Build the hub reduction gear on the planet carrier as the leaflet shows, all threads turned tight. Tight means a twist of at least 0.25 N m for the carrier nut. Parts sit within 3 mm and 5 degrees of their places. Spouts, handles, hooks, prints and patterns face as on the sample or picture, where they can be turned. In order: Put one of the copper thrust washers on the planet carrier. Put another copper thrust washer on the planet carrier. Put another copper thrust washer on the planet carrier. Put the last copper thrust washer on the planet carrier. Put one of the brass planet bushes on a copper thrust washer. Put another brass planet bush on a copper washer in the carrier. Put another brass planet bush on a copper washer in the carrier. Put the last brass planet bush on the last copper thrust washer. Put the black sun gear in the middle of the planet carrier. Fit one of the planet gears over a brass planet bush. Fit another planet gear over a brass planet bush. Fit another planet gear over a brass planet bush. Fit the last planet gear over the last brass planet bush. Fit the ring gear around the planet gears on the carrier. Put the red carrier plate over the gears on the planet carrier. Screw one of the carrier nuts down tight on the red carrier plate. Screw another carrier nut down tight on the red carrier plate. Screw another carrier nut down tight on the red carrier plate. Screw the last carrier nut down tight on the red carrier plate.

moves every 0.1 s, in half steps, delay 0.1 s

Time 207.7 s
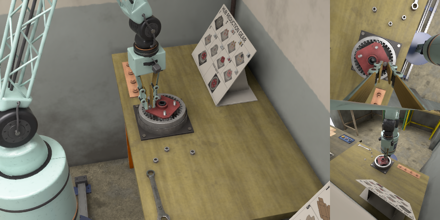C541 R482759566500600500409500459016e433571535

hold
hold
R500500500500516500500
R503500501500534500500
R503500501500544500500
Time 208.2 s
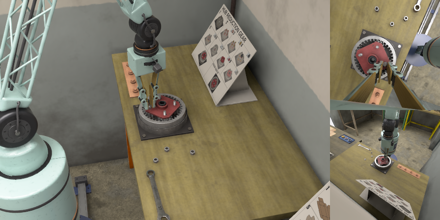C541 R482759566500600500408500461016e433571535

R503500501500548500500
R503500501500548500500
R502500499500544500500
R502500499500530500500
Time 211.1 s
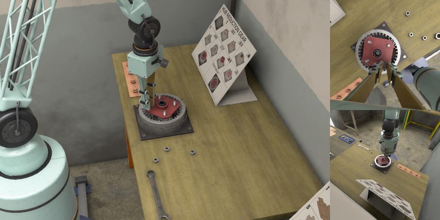C541 R481759566500600500449500414016e433571535

R503502501500538500500
R503500501500544500500
R503500501500536500500
hold
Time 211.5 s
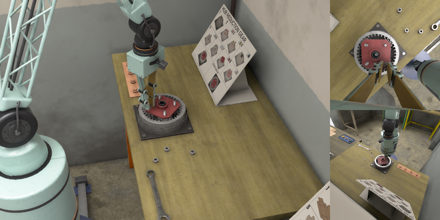C541 R481759566500600500432500426016e433571535

hold
hold
R500500500500502500510
R499500498500498500506
R499500498500498500500
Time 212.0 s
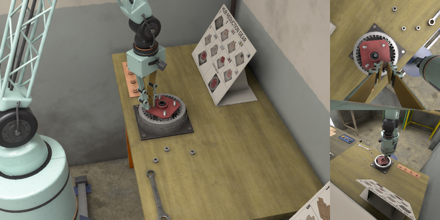C541 R481759566500600500428500430016e433571535

hold
hold
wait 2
R500480500
R502460493500496500500
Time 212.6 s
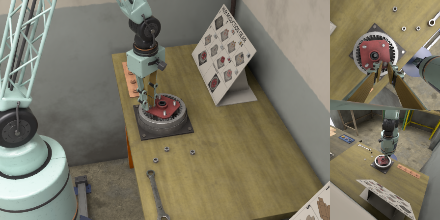C541 R481759566500600500429500430022e433571535

R509458469500484500500
R524470446500468500500
R528482429500452500500
R529492425500442500500
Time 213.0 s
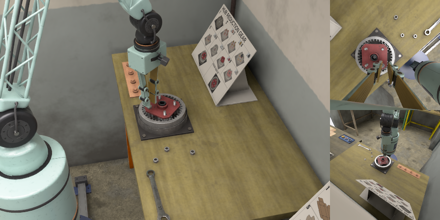C541 R483751560500600500439500421022e428568528

R529500425497438499500
R529502425496438500500
R529504425495438498500
R531508424497438497500
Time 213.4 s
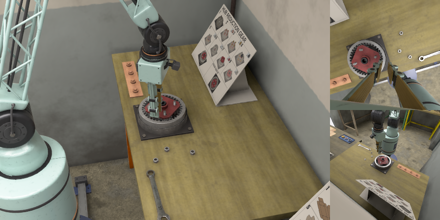C541 R490750543499600502480502402022e430567519

R528520427497436499500
R525538432495436498500
R519556450495440498500
R511566468495448498500
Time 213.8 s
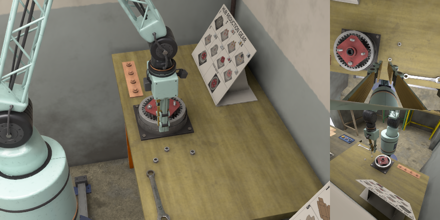C541 R496755528499600502528502404022e437569512

R507562484495466498500
R501544497497486497500
R500524500497496499500
hold
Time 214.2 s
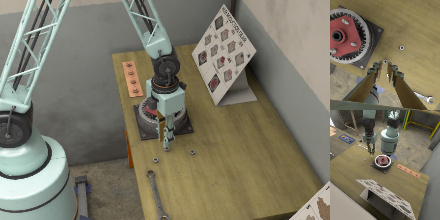C541 R498767523500600501552501415022e450575513

R500502500
hold
R500502500499500498504
R500510500
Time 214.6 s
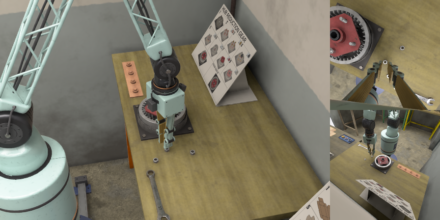C541 R498768523499600500553500415022e451576514

R500524500
R500532500
R500530500
R500524500
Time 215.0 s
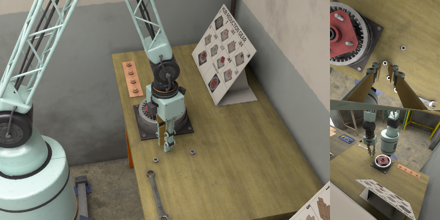C541 R498773523500600500553500415026e455578515

R500516500
R500508500
hold
hold
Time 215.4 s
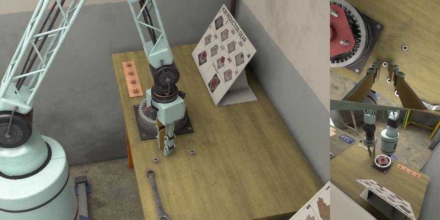C541 R498777523500600500553500415026e459581516

R500498500500500500486
hold
hold
hold
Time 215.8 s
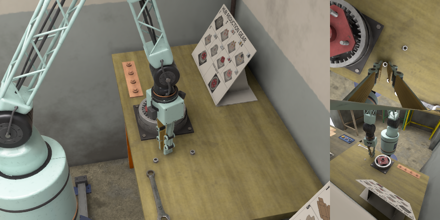C541 R498776523500600500553500415017e459581516

hold
hold
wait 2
R498488501
R498476501
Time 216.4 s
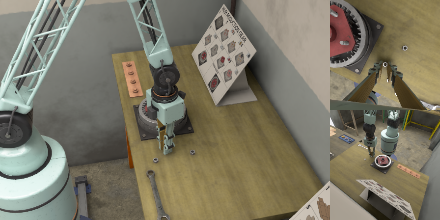C541 R498776523500600500553500415017e459581516

R500462500
R502456499500498500500
R500458500501486502500
R500464500501470502500
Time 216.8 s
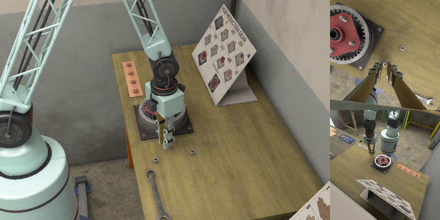C541 R498768523501600500555500416017e451576514

R500468500500452500500
R501468502500440500500
R500470504500434500500
R500470506498432501500
